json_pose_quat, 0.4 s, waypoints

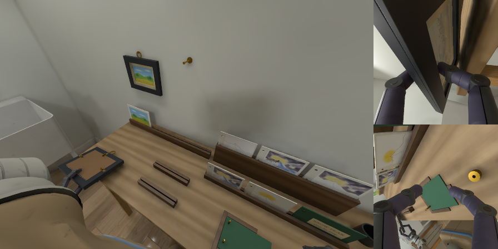R 297 -206 92, 34 57 -75, -57 -50 -65, 40, tips 0 -28 146, 0 28 147. L 131 607 52, 89 42 18, 19 1 -98, 5, tips 0 8 142, 0 -13 146. Base. Head 31 39. Camera 89 45 588, 66 40 -63, 52 -85 0
{"right": {"position": [0.297, -0.206, 0.092], "rotation": [0.353, -0.865, 0.352, -0.051], "gripper": 0.040, "thumb": [0.000, -0.028, 0.146], "index": [0.000, 0.028, 0.147]}, "left": {"position": [0.131, 0.607, 0.052], "rotation": [0.634, -0.552, 0.324, -0.434], "gripper": 0.005, "thumb": [0.000, 0.008, 0.142], "index": [0.000, -0.013, 0.146]}, "base": [0.000, 0.000, 0.000], "head": [0.547, 0.680]}

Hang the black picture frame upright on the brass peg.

{"right": {"rotation": [0.354, -0.865, 0.352, -0.051]}, "left": {"position": [0.131, 0.606, 0.067], "rotation": [0.647, -0.530, 0.308, -0.454], "gripper": 0.000, "thumb": [0.000, -0.015, 0.129], "index": [0.000, 0.032, 0.111]}}
